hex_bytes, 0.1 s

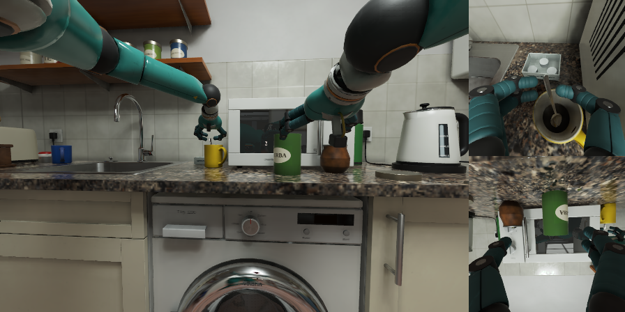R 180 -39 404, 11 33 94, -99 0 11, 114, tips 0 -67 146, 12 65 146, -12 65 147. L -105 -40 765, -10 55 83, 99 12 5, 24, tips 0 21 129, 12 -20 130, -12 -20 131. Camera 83, 0 5 100, 100 0 0

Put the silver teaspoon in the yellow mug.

8097A970987D80482E1768008008008008008008008008008347E576F7C48047FDCE4800800800800800800800800800
